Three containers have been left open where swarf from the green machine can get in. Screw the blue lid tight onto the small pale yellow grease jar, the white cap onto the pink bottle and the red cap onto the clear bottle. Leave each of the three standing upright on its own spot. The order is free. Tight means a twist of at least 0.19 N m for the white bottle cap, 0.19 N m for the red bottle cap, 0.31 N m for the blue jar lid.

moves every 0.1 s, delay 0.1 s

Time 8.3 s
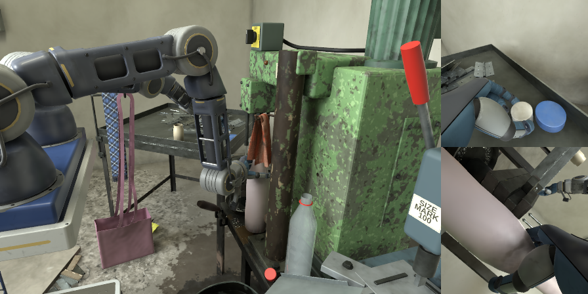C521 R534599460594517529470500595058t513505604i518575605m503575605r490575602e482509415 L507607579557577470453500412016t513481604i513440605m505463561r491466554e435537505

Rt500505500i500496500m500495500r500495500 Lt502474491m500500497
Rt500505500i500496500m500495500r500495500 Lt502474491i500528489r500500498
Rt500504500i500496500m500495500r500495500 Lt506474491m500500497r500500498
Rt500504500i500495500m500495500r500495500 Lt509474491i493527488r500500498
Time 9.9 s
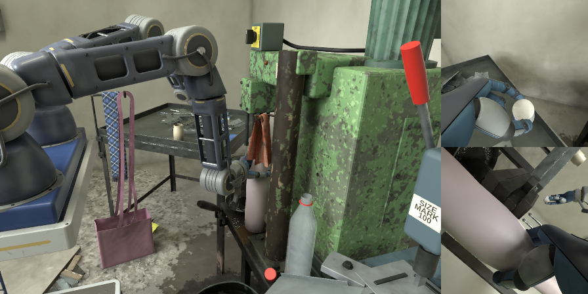C521 R534599460594517529470500595036t512513604i517569605m504555606r490555602e482509415 L504587559557576468452499412015t511480604i520441606m505462553r491464547e439500500

Rt501511498i500493500m500495498 L497487440497502501500t509473490i500528488
Rt501512498i500493500m500494498 L497488441t506472490i503526490
Rt501514497i500491499 L499488440498502501500e509469470
Ri500490499 L500489440t500472490
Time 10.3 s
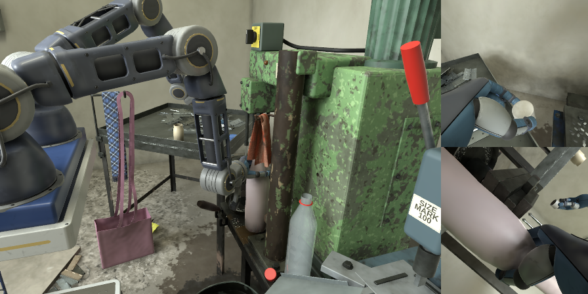C521 R534599460594517529470500596029t513518604i517566605m503553605r490557602e482509415 L503581530555575464450495413016t520481604i512442605m505462553r491464547e441478486

Rt501518496i500488498m500491497r500497500 L501489440
Rt502519495i500487498 L501489441t497473490
Rt502522494i500486498m501491497 L502488441500501500500
Rt502524493i500486498m501491497 L505487441e510481461
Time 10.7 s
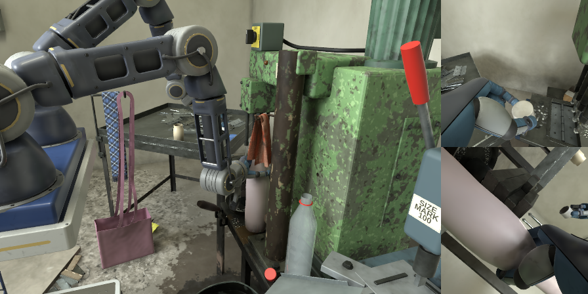C521 R534599460594517529470500596025t512520603i518564604m503552604r490555602e482509415 L504576505555575463450495414016t519481604i512442605m505462553r491464547e445468471

L507487441501501500500t497473490
L511486442502501499500
Ri499486498 L514484444503502499500
L518483448
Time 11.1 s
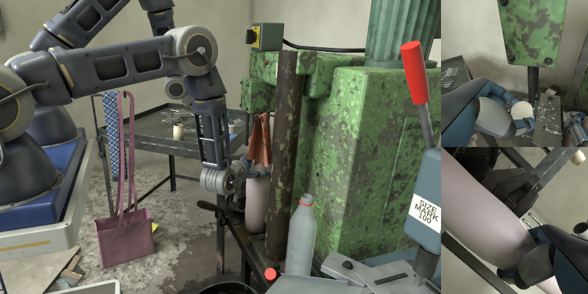C521 R534599460594517529470500596025t512521603i518564604m503551605r490554602e482509415 L508570480555576465448498415016t516481604i512441605m505462553r491464547e448460453

L520483456502502500500
L519485467502502499500
L516489477
L510493487
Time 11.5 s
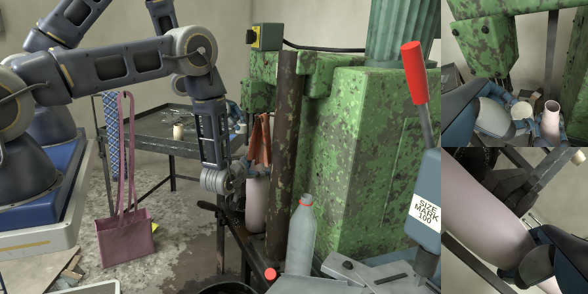C521 R534599460594517529470500595025t512521603i517564604m503551605r490554602e482509415 L516564465554576465446500416016t515481604i512441605m505462553r491464547e447457442

L504496494t500473491
hold
hold
hold
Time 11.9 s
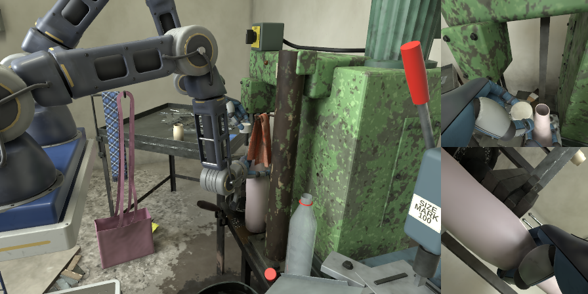C521 R535599460594517529470500596025t512521603i517564604m503551605r490554602e482509415 L518563463554576465446500416016t514481604i512442605m505462553r491464547e447456440

hold
hold
L499500501
L499500501501500500500
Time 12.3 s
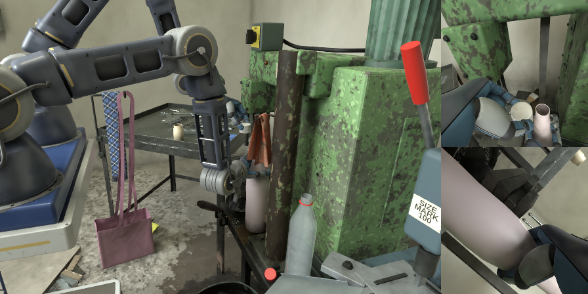C521 R535599460594517529470500596024t512521603i517564604m503551605r490554602e482509415 L517564463554576465446500416016t513481604i512442605m505462553r491464547e447456441

hold
hold
Lt501472490
hold
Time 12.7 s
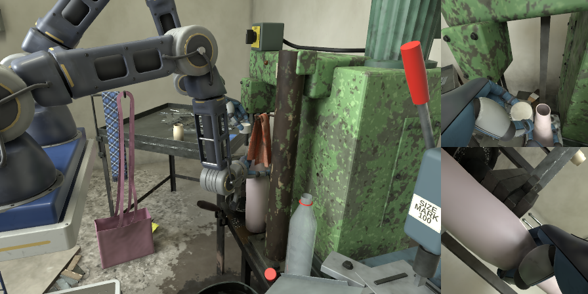C521 R534599460594517529470500595024t512521603i517564604m503551605r490554602e482509415 L517564464554577466446501416016t513481604i512442605m505462553r491464547e447456440

L503499498498500496500
L509500496495500492500
L514501494493501489500e513513508
L517502492493501487500e516517508
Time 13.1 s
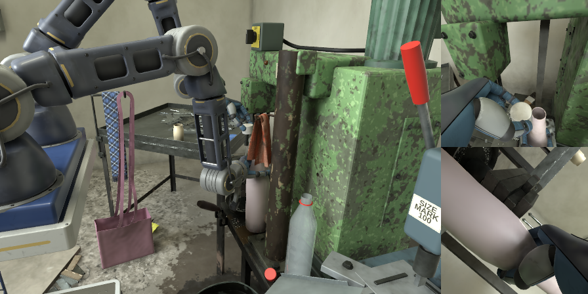C521 R534599460594517529470500595024t512521603i517564604m503551605r490554602e482509415 L520564462560571462446501416016t511481604i513441605m505462553r491464547e449458442

L514503493495500489500
L508502496496500493500
L503501498498500497500
hold
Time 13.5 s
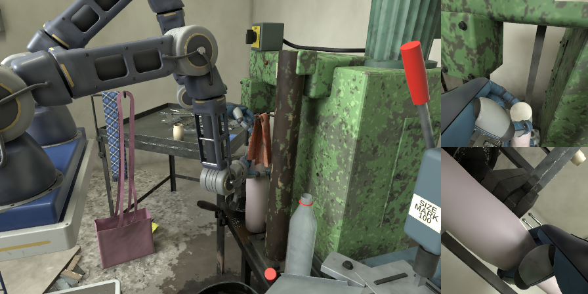C521 R534599460594517529470500595024t512521603i517564604m503551605r490554602e482509415 L526565460568559457446502416016t511481604i513441605m505462553r491464547e454464445

hold
hold
Lt504473491
hold
Rt504522493m501491496
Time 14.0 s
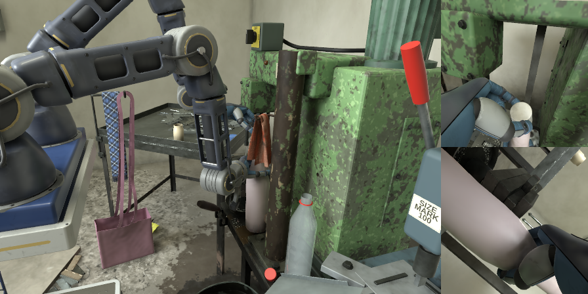C521 R534599460594517529470500595024t512521603i517564604m503551605r490554602e482509415 L526565460568559457446502416016t511481604i513441605m505462553r491464547e454464445

L500498499
hold
Lt505472491
L499499500
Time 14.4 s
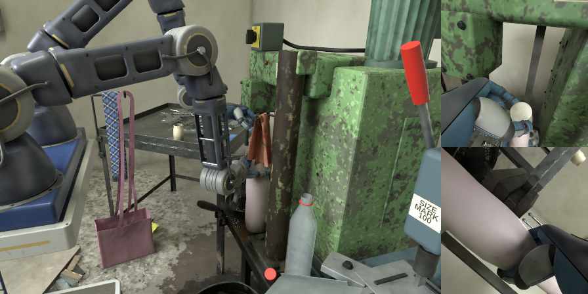C521 R535599460594517529470500595024t512521603i517564604m504551604r490554602e482509415 L526565460568559457446502416016t511481604i513442605m505462553r491464547e454464445

hold
L498501500501500499500
L497503500
L497504500
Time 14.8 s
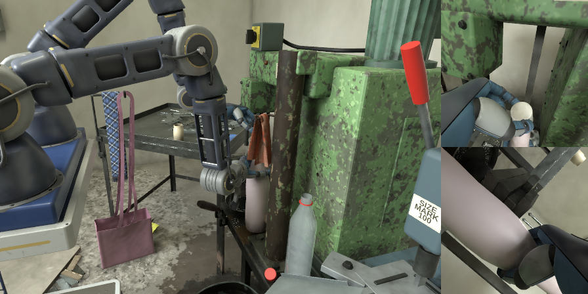C521 R535599460594517529470500595024t512521603i517564604m504551604r490554602e482509415 L526566460569559457446503416016t513481605i513442605m505462553r491464547e455465445

L498503500
L501501499
L503499498501500500500
L503499497503500505500
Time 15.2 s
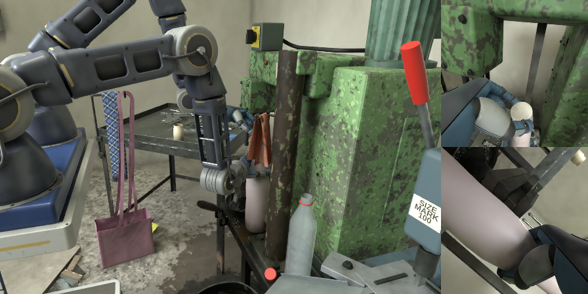C521 R535599460594517529470500595024t512521603i517564604m504551604r490554602e482509415 L526567460569559458446503416016t513481605i513442605m505462553r491464547e456466445

L503499497506499510500
L503499497508499512500
L502500498508500512500
L501500499505500508500
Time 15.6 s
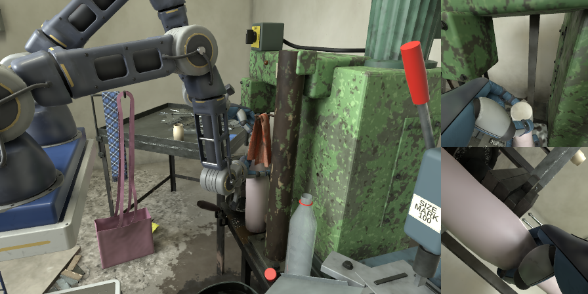C521 R535599460594517529470500595024t512521603i517564604m504551604r490554602e482509415 L527567459560572464446503416016t513481605i513442605m505462553r491464547e455463440

L499502499
L499504500
L499505500
R499500500 L499504500
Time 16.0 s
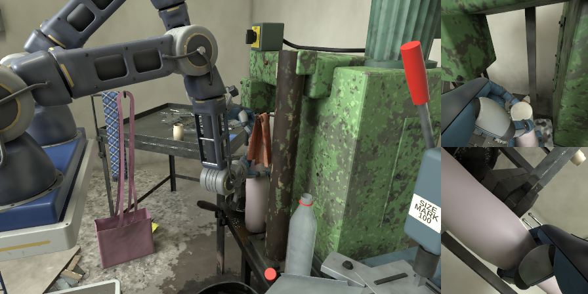C521 R535599460594517529470500595024t512521603i517564604m504551604r490554602e482509415 L527569459556575466446503416016t513481605i513442605m505462553r491464547e455463437

L499503500
L500503500
L500503500
L499502500
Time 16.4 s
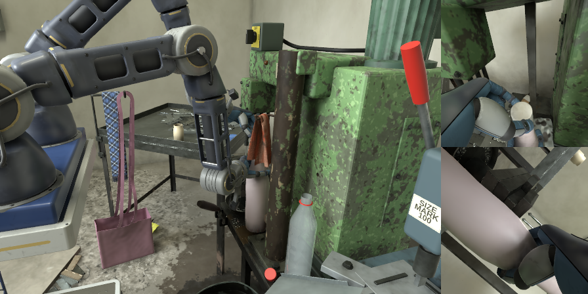C521 R534599460594517529470500595023t512521603i517564604m504551604r490554602e482509415 L527571459556575466446503416016t513481605i513441605m505462553r491464547e456465437

hold
hold
L500500500503507504500
L501499500507516508500
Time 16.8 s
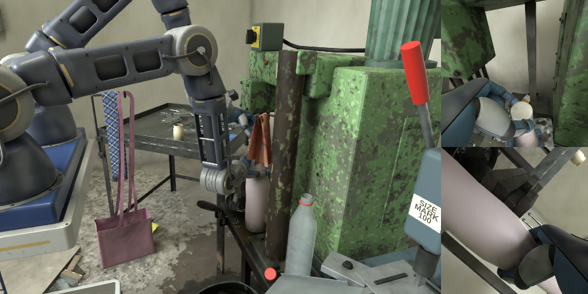C521 R534599460594517529470500595023t512521603i517564604m504551604r490554602e482509415 L527571459553577465443503418016t514481605i513442605m505462553r491464547e456464438

L502499499511525511500t501472490
L503499498514531513500
L502499499517533512500e493498521
L501499498518533510500
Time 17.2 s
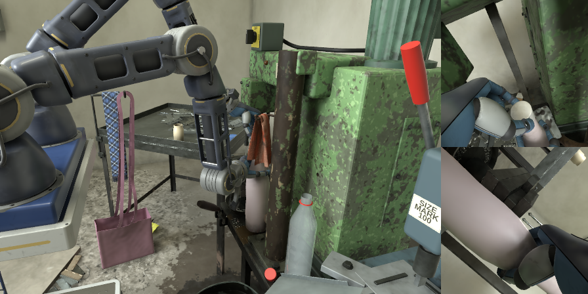C521 R535599460594517529470500596023t512521603i517563604m504550604r490554602e482509415 L528571459528589465417504444016t514481605i512441605m505462553r491464547e453463444

L501499497520533508500
L501500497521534506500
L500500496521534504500
L499500497521533501500
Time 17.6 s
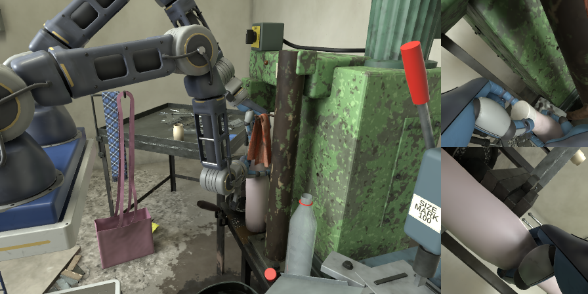C521 R534599460594517529470500596023t512521603i517563604m504550604r490554602e482509415 L528571458505599485400504492016t514481605i512441605m505462553r491464547e451463453

L499501496521533498500t499473490
L498501496521534496500
L497501496520534493500
L496502497519534491500
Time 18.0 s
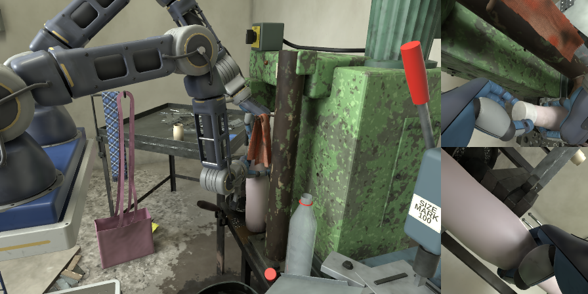C521 R534599460594517529470500596023t512521603i517563604m504550604r490554602e482509416 L528571458509599513409503541016t513481604i512441605m505462553r491464547e450463454

L495502498517534489500
L495502499516534487500e503503501
L495502500514533484500e503506505
L495502501512534483500
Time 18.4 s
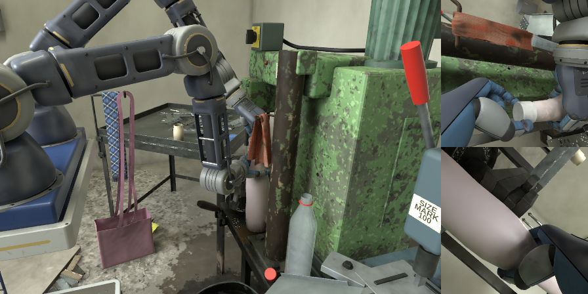C521 R534599460594517529470500596023t512521603i517564604m504550604r490554602e482509416 L527571458541588525445502584016t512481604i512441605m505462553r491464547e451464454

L496502502510534482500
L496503503507533481500
L496502503505531482500
L497502503503527484500
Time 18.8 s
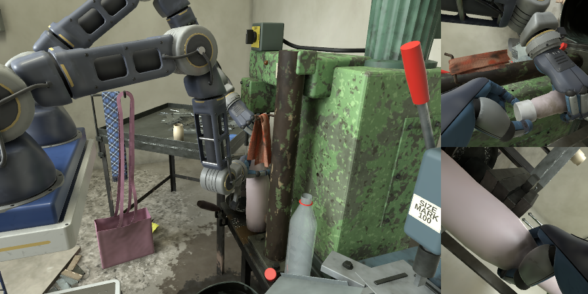C521 R535599460594517529470500596023t512521603i517563604m504550604r490554602e482509416 L527572458571571507491500600016t511481604i512441605m505462553r491464547e452469463

L498502502501520488500
L499501501500514492500
L499500500500508496500
L499500500500503498500
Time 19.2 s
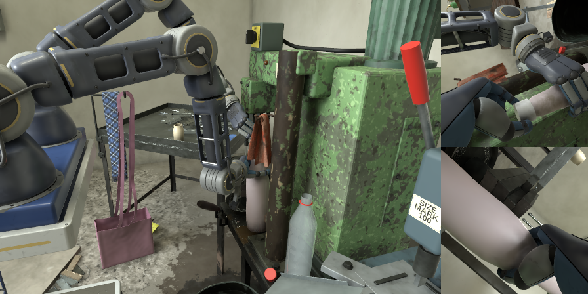C521 R535599460594517529470500596023t512521603i517563604m504550604r490554602e482509415 L527572458578561491513499599016t511481604i512441605m505462553r491464547e453474467

hold
hold
L500500499500497500500t502479494i503521493
L500500499500495500500t500493499i501507499
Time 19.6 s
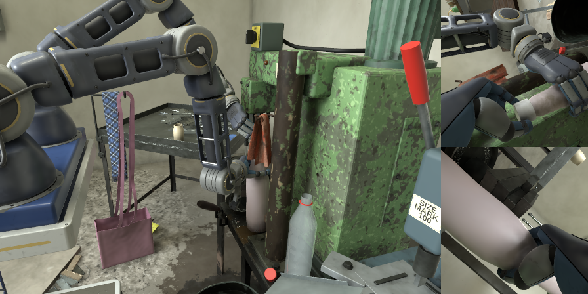C521 R534599460594517529470500596023t512521603i517563604m504550604r490554602e482509416 L526572459579561490513499599016t511481604i512441605m505462553r491464547e453475468

L499500499500494500500t500501500i500499500
L500500499500493499500t500503500i500497500
L500499499500493499500t501505500i500495500
L500498499500493501500t502509500i501491500m500501504r500501504
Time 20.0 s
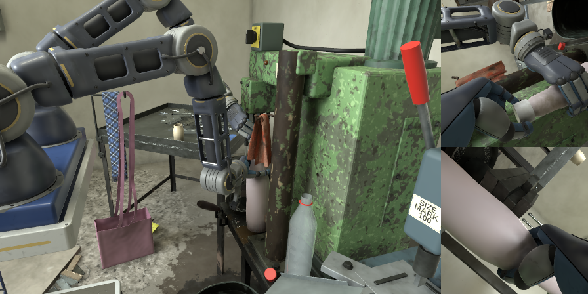C521 R535599460594517529470500595023t512521603i517563604m504550604r490554602e482509415 L527572459580560497504499600021t510484604i512438605m505462553r491464547e453473467

L500497498499488506500t502506500m500501506
Rt504521494i500486497m500493497 L501496496498482511500t501503500i500497500m500501506r500501505
L502495496495474517500t501500500i500501500m500500505r500501504
L503494496493466522500t500499500r500501504
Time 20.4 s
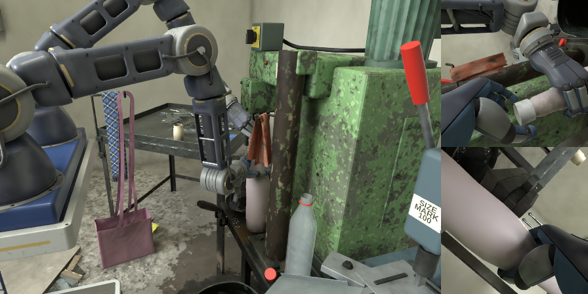C521 R535599460594517529470500595023t512521603i517563604m503550604r490554602e482509415 L527572458567573515477501597030t512490604i512432605m505464560r491466553e451467461

R499500499 L504494497489463522500m500500502
L504495498486463521500
L504497500484463519500m500500501
L504497501481462516500e498499502
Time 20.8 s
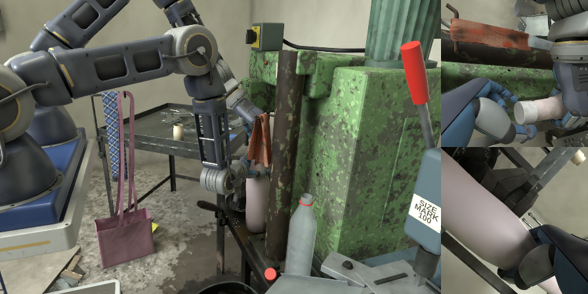C521 R535599460594517529470500595023t512521603i517563604m503550604r490554602e482509415 L528571458527593526429502570028t512489604i512432605m505464562r491466555e450463454

L503498502479462513500e498502509
L502498503477462510500
L501498503475461506500
L500499504475460503500e500500501
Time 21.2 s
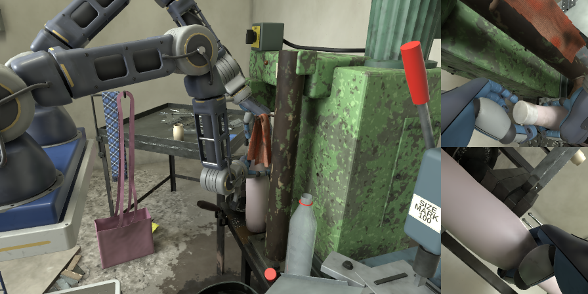C521 R535599460594517529470500596023t512521603i517563604m503550604r490554602e482509415 L528571458504600500402504519028t512489604i512432605m505464562r491466555e449463457

L498500503476462500500e505498486
L497500503478465497500
L498499502479466493500
L497500502479464491500
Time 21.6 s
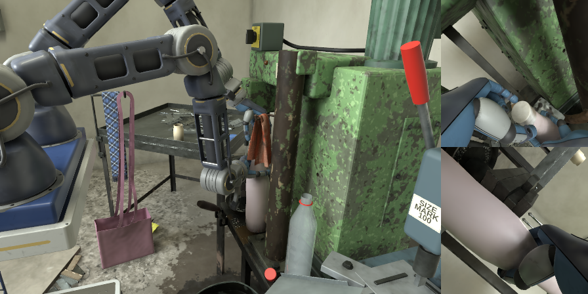C521 R535599460594517529470500595023t512521603i517563604m503550604r490554602e482509415 L528571459515594470407504464028t512489604i512432605m505464562r491466555e451462450

L496500501481464489500
L495501501484467487500e511504472
L496501501487472488500e511506475
L497500500491478490500e509506482
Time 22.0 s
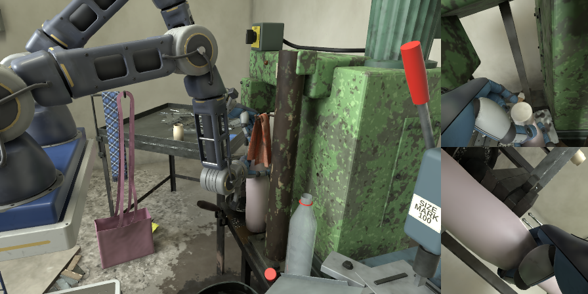C521 R535599460594517529470500595023t512521603i517563604m503550604r490554602e482509415 L527571459547580463435503424028t512489604i512432605m505464562r491466555e455464440

L498499500495486493500
hold
L499500500
L499500499500500500500
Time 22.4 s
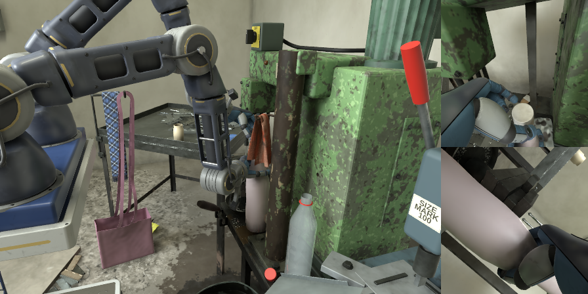C521 R535599460594517529470500595022t512521603i517563604m503550604r490554602e482509415 L527571459556575466445503416028t512489604i512432605m505464562r491466555e456464437

hold
hold
Lt500495500i500505500
hold
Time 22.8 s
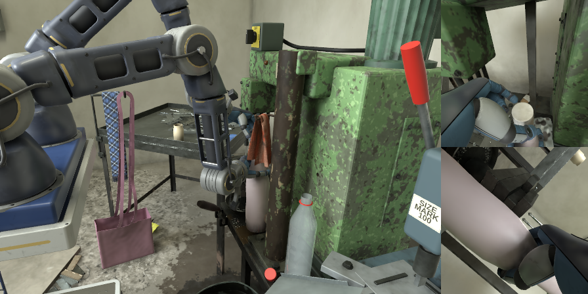C521 R535599460594517529470500596022t512521603i517563604m503550604r490554602e482509415 L527571459556575466446502416027t512488604i513434605m505464562r491466555e456465437

L499500499t500495500i500505500
L499501499t500496500i500505500
Lt500496500i500505500
L500500500501501501500t500496500i500505500
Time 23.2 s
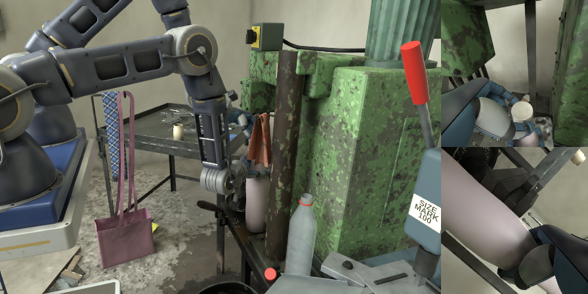C521 R535599460594517529470500595022t512521603i517563604m503550604r490554602e482509415 L527572459556575466446502416019t513483605i513439605m505464562r491466555e457465437

L500499500503507504500t500496499i500505499
L501499500506515507500t501484496i502516496m500500498r500500498
L502499500510523510500t502473491i504526490m500500497
L503498499513529512500t503470489i505529488r500500497
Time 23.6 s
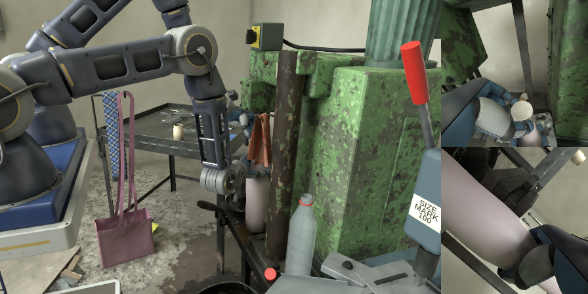C521 R535599460594517529470500596022t512521603i517563604m503550604r490554602e482509415 L527572459541583463429504429016t513481604i512441605m505464560r491466554e455464441

L503498498516532512500t502470489i505530488m500500497
L502498498518532510500r500500498
L502498498519532508500m500500497r500500498e494501519
L501498497519532506500r500500498
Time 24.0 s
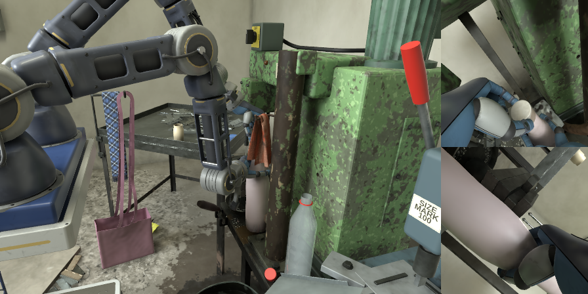C521 R535599460594517529470500596022t512521603i517563604m503550604r490554602e482509415 L528572458512596474404504471016t513481604i512441605m505464557r491466551e451463450

L500499496519533503500
L500499496520533501500m500500498r500499498
L499499496520532499500
L498499496520532497500
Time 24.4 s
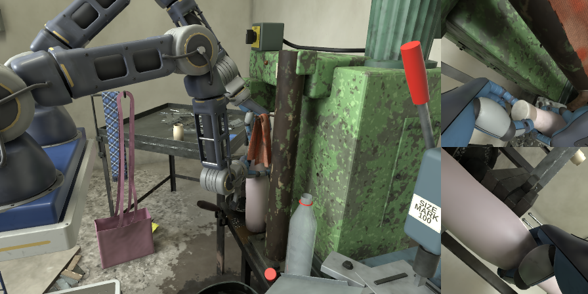C521 R535599460594517529470500596022t512521603i517563604m503550604r490554602e482509415 L528572458503600497401503514016t513481604i512441605m505464555r491466549e450463455

L497500496519533494500m500499498r500499498e502500494
L497500497518533492500
L496500497517532490500
L496501498516532488500
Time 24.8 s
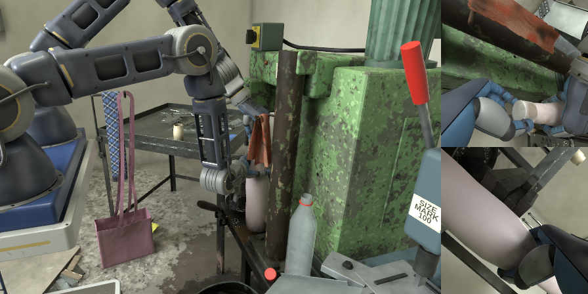C521 R534599460594517529470500596022t512521603i517563604m503550604r490554602e482509415 L528572458517596521419502559016t514481604i512441605m505463553r491464547e451463454

L496501499513531487500
L496501500511529486500
L496501500509525487500t498471489r500499500
L496501500506521489500
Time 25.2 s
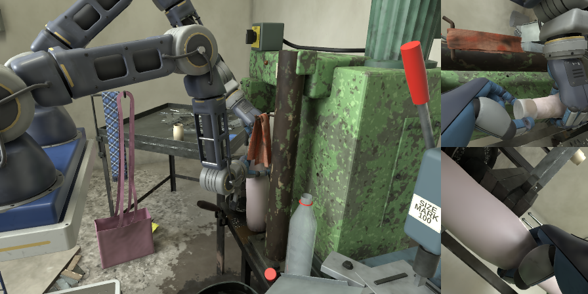C521 R534598460594517529471500596022t512521603i517563604m503550604r490554602e482509415 L527572458546586524453501588015t516480604i512441605m505463553r491464547e450464456

L497501500504519491500t497472490i506531487
L497501500503516492500
L497501500502512493500
L498501500502509495500t496473490
